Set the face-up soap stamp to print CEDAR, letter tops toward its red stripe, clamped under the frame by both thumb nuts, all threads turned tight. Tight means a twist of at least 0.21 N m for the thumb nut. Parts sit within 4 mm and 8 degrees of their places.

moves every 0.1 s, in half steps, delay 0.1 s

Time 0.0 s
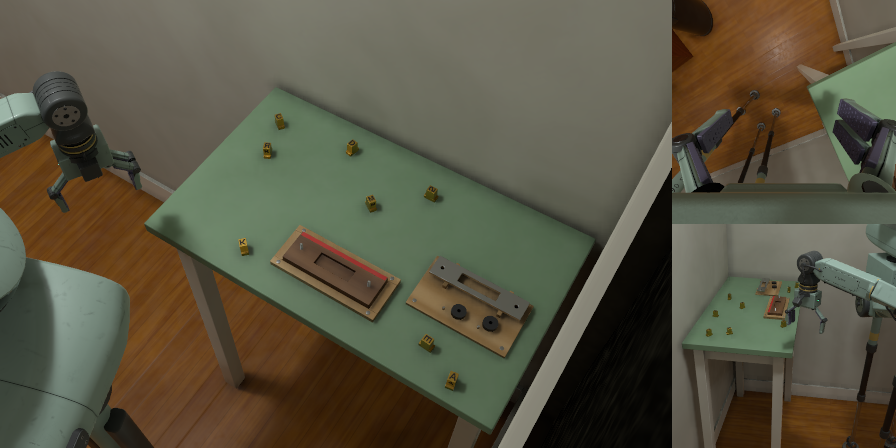C556 R387764453497600501588502547120e313720406

hold
B501500496
B502501486
B503502472
B505503459
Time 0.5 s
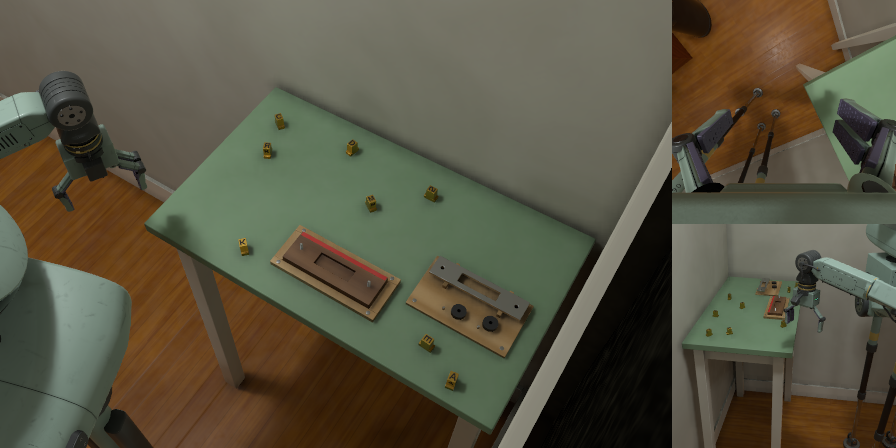C556 R393764453497600501590502544120e316720410

B507503448
B509503439
B509504434
B510504431
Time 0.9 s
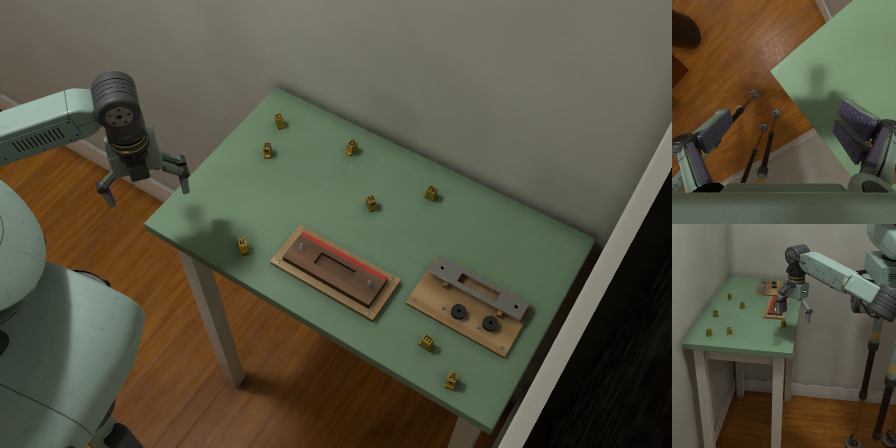C556 R412764452497600501595502530120e328720419

B510504430
B509504434
B508504438
B507503448
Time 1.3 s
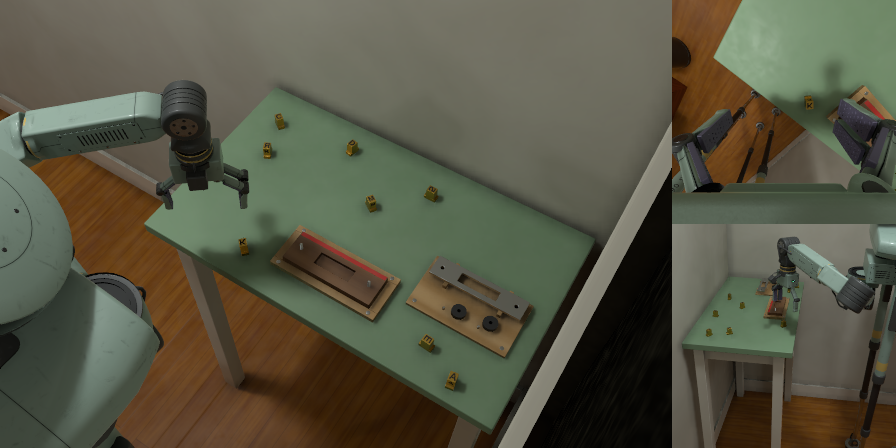C556 R442764446497600502600502507120e355719434

B506502458
B504502470
B502501484
hold
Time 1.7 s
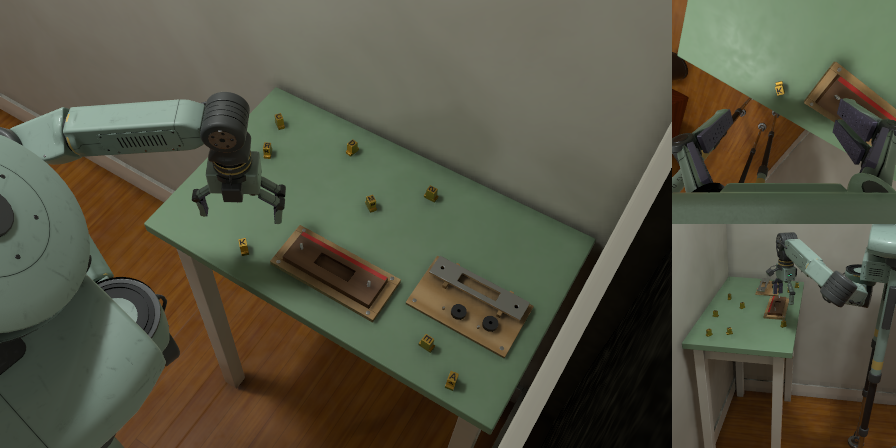C556 R453764441498600502600502497120e366719438

hold
hold
hold
hold
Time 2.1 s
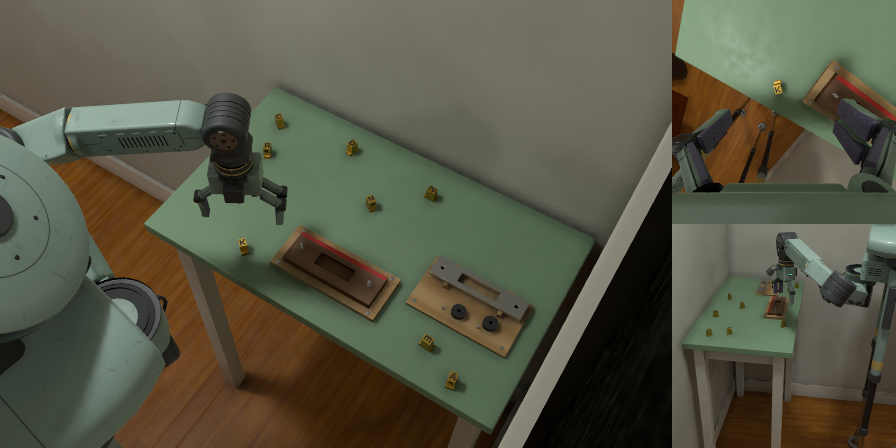C556 R453764441498600502600502497120e366720438

R504500528500498500460
R509502558503494498460
R513504581511474488460
R517504598524452478460
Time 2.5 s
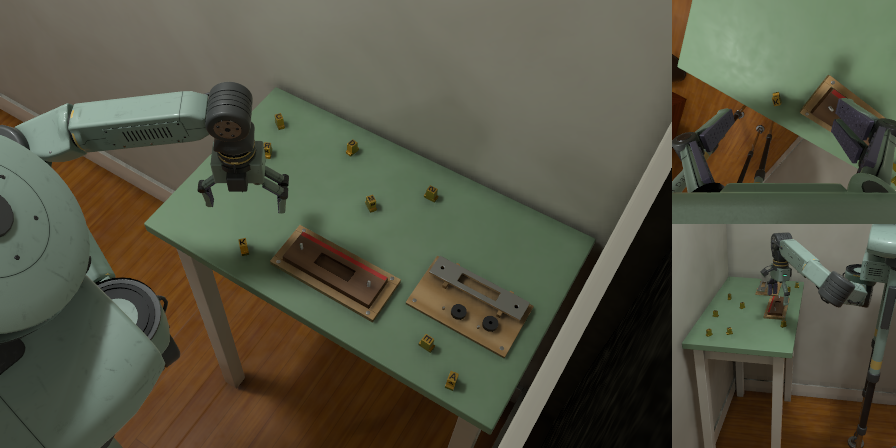C556 R455764452501600506600499506111e366720438

R518502607536438468460
R516502608540428463460e472508482
R516500604527424464460e492534510
R515500602510422468467e513530525
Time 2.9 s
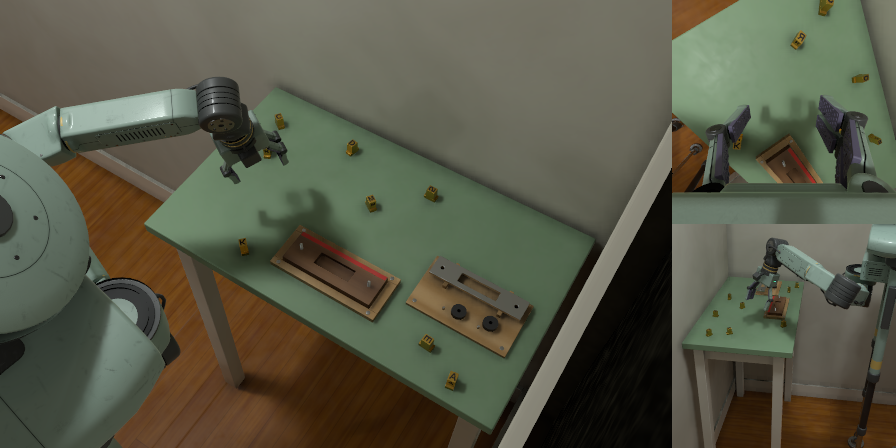C556 R459765475514593533580469551075e363723437

R516502601499420468500
R516502601492420465500
R515504602479420463500
R515506599467424462500
